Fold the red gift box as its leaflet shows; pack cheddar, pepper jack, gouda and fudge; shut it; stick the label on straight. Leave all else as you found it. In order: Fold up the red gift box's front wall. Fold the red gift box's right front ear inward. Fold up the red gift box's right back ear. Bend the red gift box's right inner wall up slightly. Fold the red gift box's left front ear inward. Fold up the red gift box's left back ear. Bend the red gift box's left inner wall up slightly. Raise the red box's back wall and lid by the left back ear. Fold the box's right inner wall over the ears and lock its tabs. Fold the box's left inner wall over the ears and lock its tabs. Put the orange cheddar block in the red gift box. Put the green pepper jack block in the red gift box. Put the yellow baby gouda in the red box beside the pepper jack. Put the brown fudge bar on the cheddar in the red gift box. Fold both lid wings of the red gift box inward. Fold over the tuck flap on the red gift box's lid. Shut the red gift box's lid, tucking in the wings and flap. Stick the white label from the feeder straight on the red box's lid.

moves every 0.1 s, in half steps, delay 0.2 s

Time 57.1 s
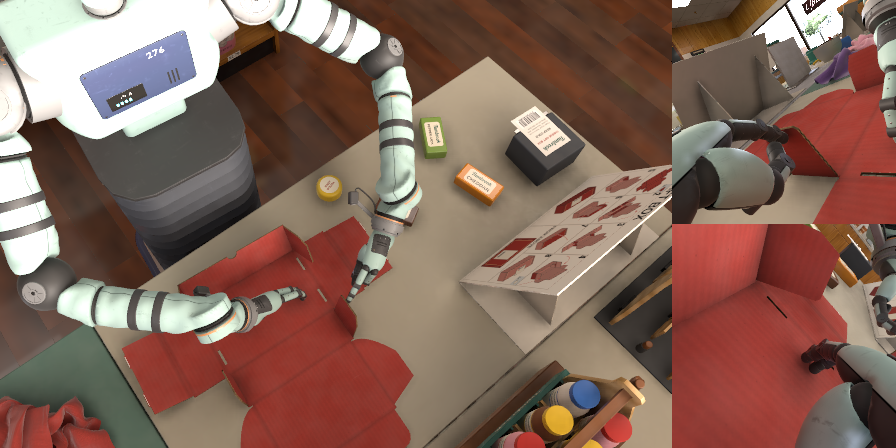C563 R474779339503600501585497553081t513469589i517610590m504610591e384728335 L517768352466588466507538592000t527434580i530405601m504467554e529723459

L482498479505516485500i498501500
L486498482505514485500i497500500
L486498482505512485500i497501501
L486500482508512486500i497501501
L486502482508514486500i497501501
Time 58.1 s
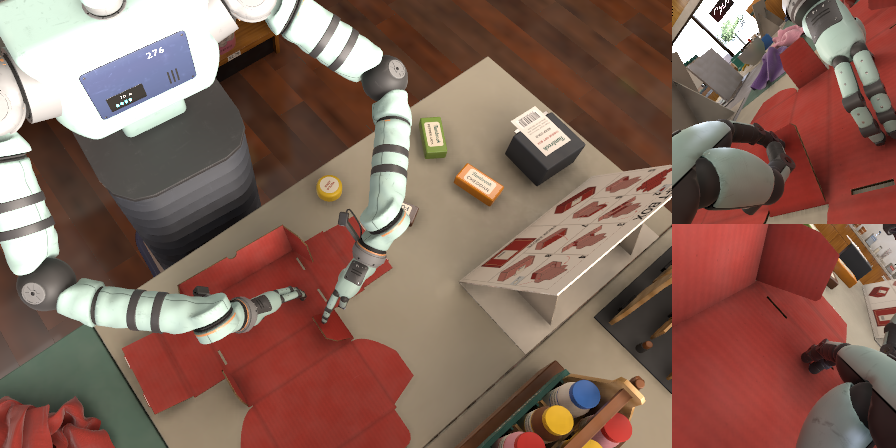C563 R474779339503600501585497553081t513469589i517610590m503610592e384728335 L509769342486598484544521587000t527434580i523408602m504467554e530718440

L492530477506526489500i501500500
L497522482503526493500
Rm500487506 L502510487502522498500
L507488495500516500500i501500501
R491522498 L513472502500510500500i501500501
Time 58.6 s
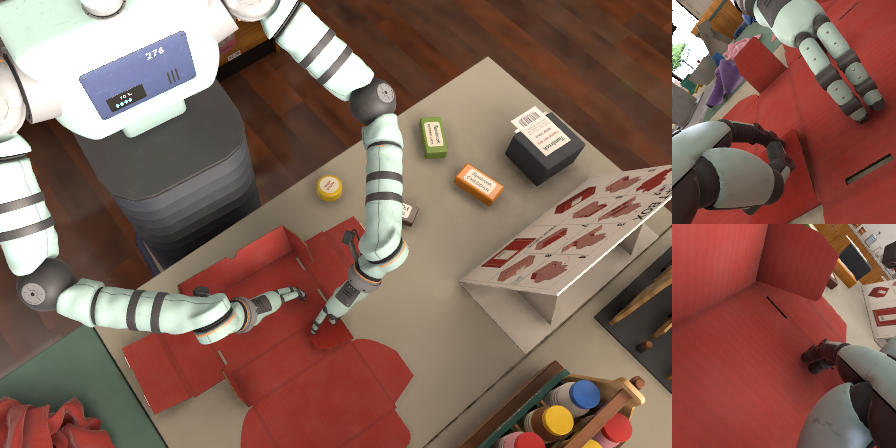C563 R474779339503600501585497553081t513469589i517610590m503610592e383728335 L507776336492599491566513574000t527434580i523408602m504467554e524719427

R491510498 L523458512
R491496498m501488506 L528454521502496500500i501499500e529470525
R496484499 L534460530502490500500i501500500e532472539
R501478506 L540470539500484500500i500499499e530480551
R518482519t500498498m500500501 L549482554500476500500
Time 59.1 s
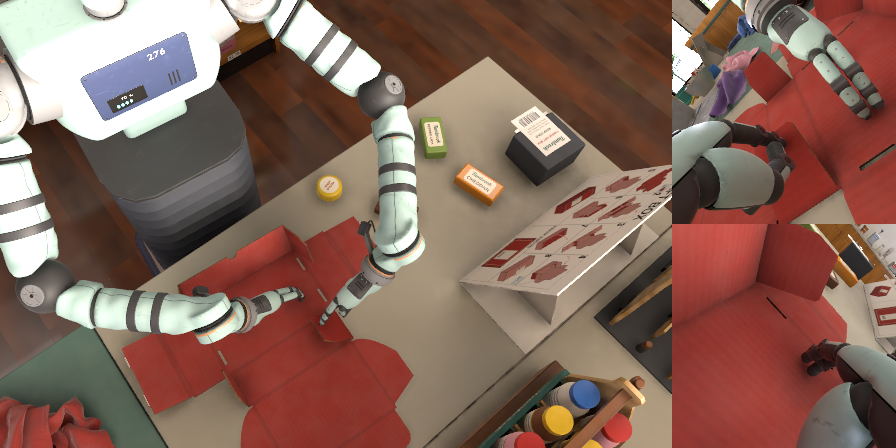C563 R474778339502600501585498553081t513472591i517610590m504605594e383728334 L513767339491599491569512572000t527434580i524407602m504467554e527714428

R534490528t501496497m499509496 L555490563500470500500i500500499
R545496534m499511494 L548496560500468500500i500501500
R547498534t500497498 L535500555500466500500
R547498534m500505497 L526502552500466500500
R543500533t500499499 L522500551500466500500
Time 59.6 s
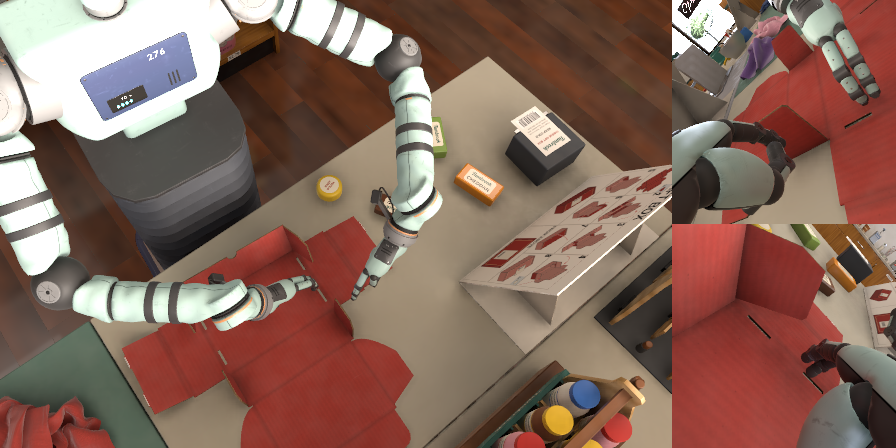C563 R482776345501600501585499553081t513470590i517610590m503608593e390726336 L527764354494599489548512587000t527434580i525407602m504467554e535710447

R526510520 L520498551500466500500
R505520507 L522500551500466500500
R496522501 L521506549500466500500
R496518501 L519514549500466500500
R496518501m500499501 L518526552500466500500
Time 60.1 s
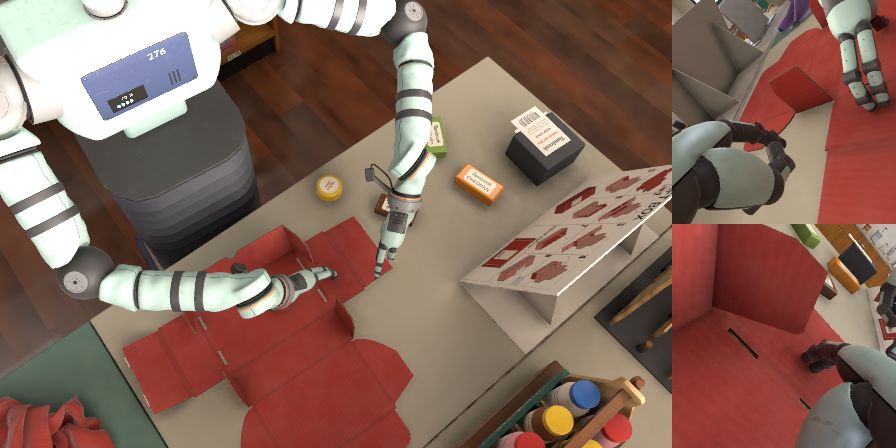C563 R490779350501600501585499553081t513469589i517610590m503611591e399726340 L534765368498599488517512598000t527434580i524408602m504467554e538704464

R498522500 L519532549500468502500
Ri501500500m500498502 L517530537502474500500
Rt500501501m500497503 L513522526502480500500
L507510513500490500500
hold
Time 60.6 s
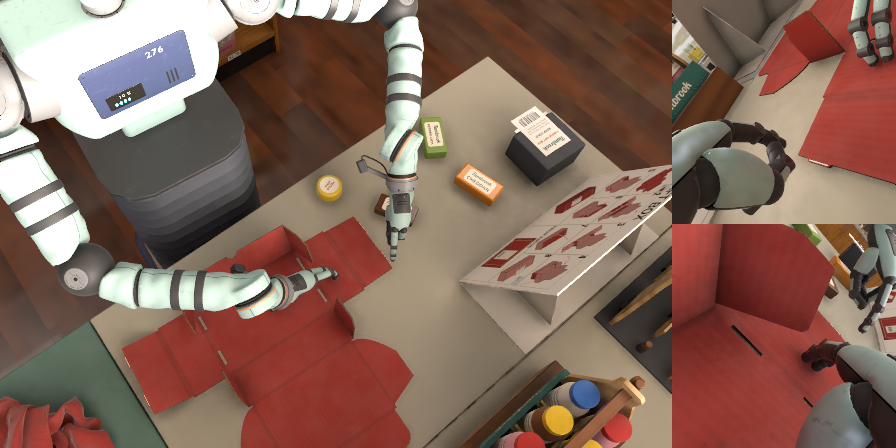C563 R490780350501600500585499553081t513468588i517611589m503613589e400727341 L539772380501599488488512599000t527434580i524408602m504467554e535705476

R496522501i501499500m500496504
Ri500499501
Rm500495505
Rt500501502
Rm500494505 L502500500
Rt499502502m500494505
Rm500494505 L502498500
Rt499502502m500493506 L502498500
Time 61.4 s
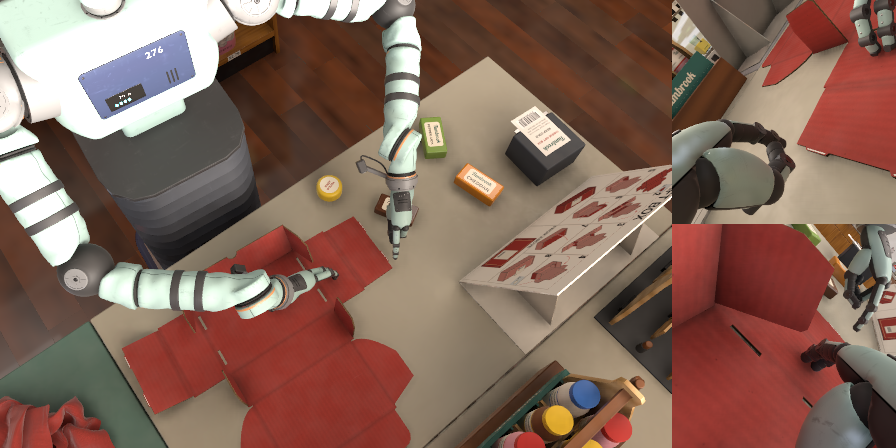C563 R490780350502600501585498553081t513468588i518610590m504612589e400727341 L539773382502599488486512598000t527434580i524408602m504467554e534707478

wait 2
Rt499502503m500492506 Le494512503
Le483532509
Ri501499500 Le474550513
Rt499503503m499491506 Le468558512
Le463562509
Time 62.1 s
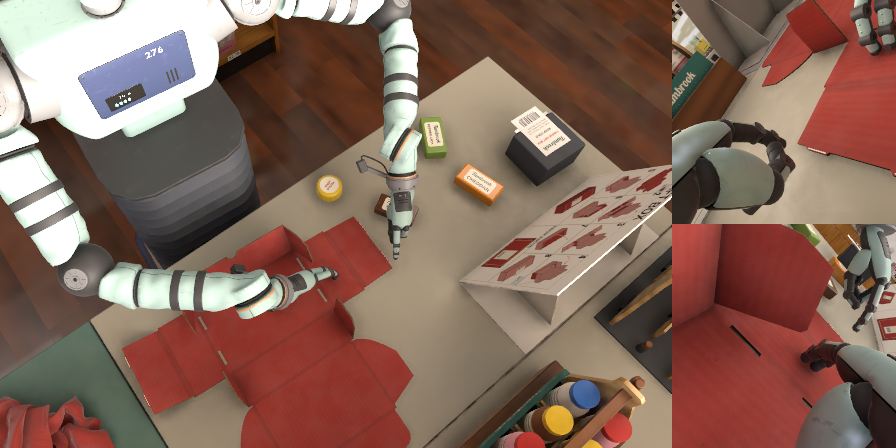C563 R490780350502600501585498553081t513468588i518610590m504612590e400727341 L539773382502599488486512598000t527434580i524408602m504467554e533710479

Le466552504
hold
Rm500490507
hold
Rt500503504i499500500
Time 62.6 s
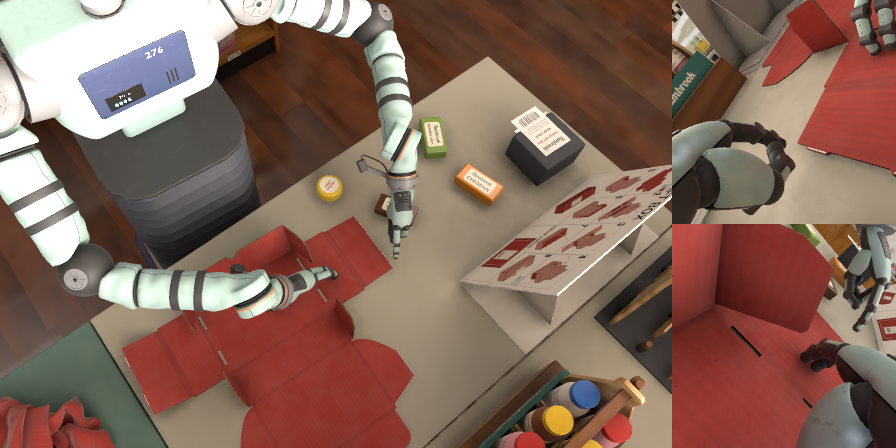C563 R490780350502600501585498553081t513468588i518609590m503612590e400727341 L539773382502599488486512598000t527434580i524408602m504467554e525723481

Rm500489507
R496522499i499501500 L502510500
R496520499t500504504 L502528498
R496518499 L502532498
Rm500488507 L500524498
R498520500t499504504m500488506 L493514495
R498518502 L489504494
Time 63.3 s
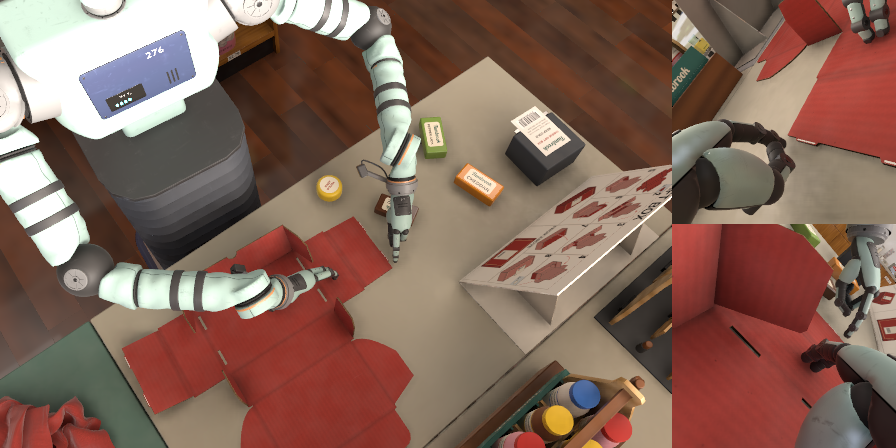C563 R490779350502600501585498553081t513468589i517610590m503612591e399727341 L540778382502599488486512598000t527434580i524408602m504467554e524725480

R501518504 L488504492
R503520504m500488506 L488504490
L491504494
L493504495
L495504497501502504500i503500500
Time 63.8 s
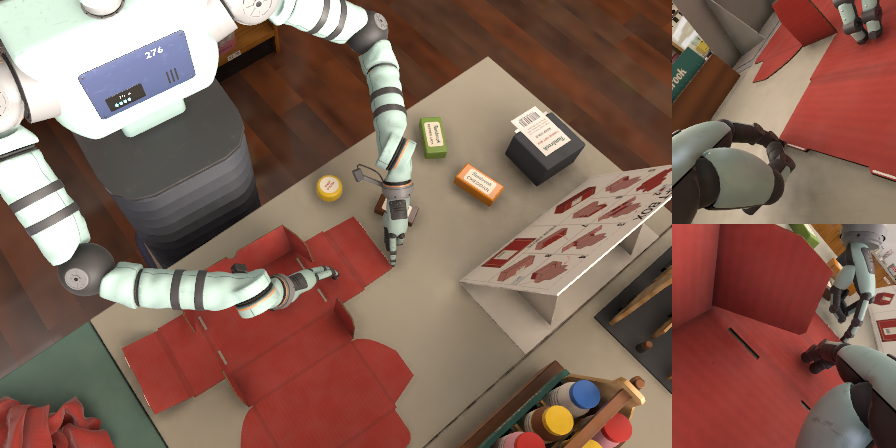C563 R491779351503600501585497553081t513468588i517610590m503610591e400727342 L538779380502599487485513598000t527434580i522408602m504467554e523727479

Rt500505504m501491506 L497502496498502511500
L497502496494502513500i505499500
L496500499492502514500
Rt499505505m500492506 L496498499492502514500i506498499
L495496497492502514500i507497499
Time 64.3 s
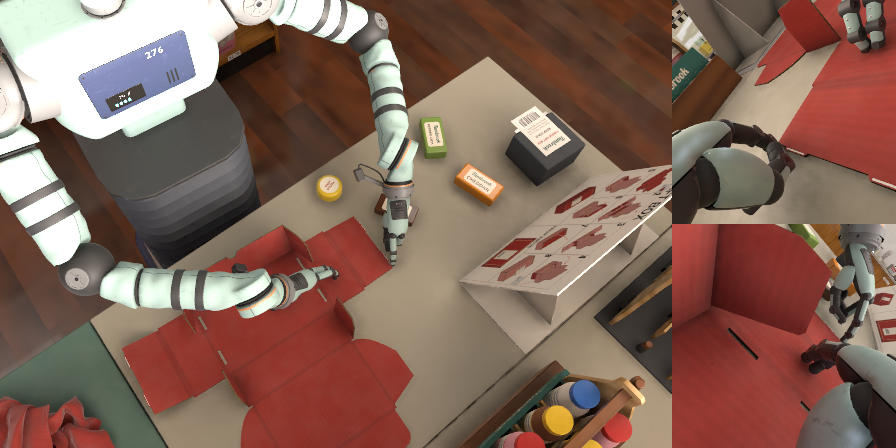C563 R491779351503600501585497553081t513468588i517610590m504609591e400727342 L537779379496599483484516597000t527434580i520410602m504467554e523727480

L493492497492502514500i508497499
Rm500493506 L493486497492504512500
L491480494492504510500i509496498
R496520501 L486476490494502509500i510497498
R494520499t499506505m500494505 L482472489495504507500
